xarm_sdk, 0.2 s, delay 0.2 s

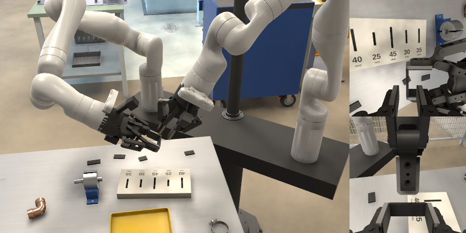R 513 1 120, -43 75 -50, 87 50 0, 44. L 491 40 158, 25 -43 -87, 43 -75 50, 22. Camera 1167 498 721, -71 -46 -54, -53 85 -2
right.set_servo_cartesian([513.0, 0.5, 120.4, 179.9, -60.2, 120.0])
right.set_gripper_position(436)
left.set_servo_cartesian([490.6, 40.0, 157.9, 150.1, -0.2, 29.8])
left.set_gripper_position(221)

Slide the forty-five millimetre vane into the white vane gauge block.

right.set_servo_cartesian([513.2, 0.5, 120.4, 179.9, -60.2, 120.1])
right.set_gripper_position(331)
left.set_servo_cartesian([496.6, 29.4, 135.2, 150.4, 0.2, 29.8])
